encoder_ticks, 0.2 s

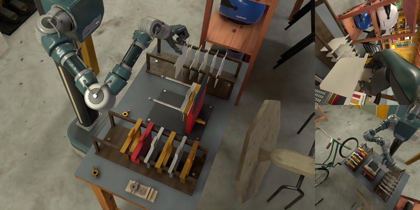R joints 70 21 -58 113 63 -72 -27, 506 123 1141, 56 10 -82, -12 99 3, 22, tips 15 20 124, 15 72 125, 7 43 71, -10 40 63, -22 39 57. Torso joints 752. Base. Camera 878 -735 2048, -28 49 -82, 86 50 0
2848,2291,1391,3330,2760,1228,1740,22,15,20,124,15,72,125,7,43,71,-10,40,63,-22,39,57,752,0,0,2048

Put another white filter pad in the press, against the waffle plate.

2836,2363,1424,3313,2825,1246,1652,8,15,24,124,15,69,125,7,43,71,-10,40,63,-21,39,56,752,0,0,2048
